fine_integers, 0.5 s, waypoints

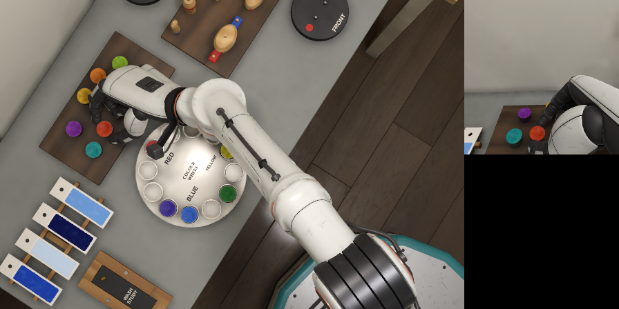R 832 49 33, 7 59 -81, 100 -8 2, 13, tips 21 43 177, 22 92 178, 9 62 105, -14 57 94, -31 56 84. Base. Camera 559 -19 1357, 5 -4 -100, -72 -70 0
83212,4941,3312,-19461,-18014,-6617,1295,2146,4252,17707,2166,9179,17827,906,6175,10499,-1401,5718,9379,-3055,5553,8415,0,0,0

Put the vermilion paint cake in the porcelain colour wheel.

83178,4925,4216,-19487,-18013,-6629,0,2155,5001,17511,2217,8493,17636,911,6131,9901,-1398,5715,8826,-2932,5670,7908,-2,-2,0
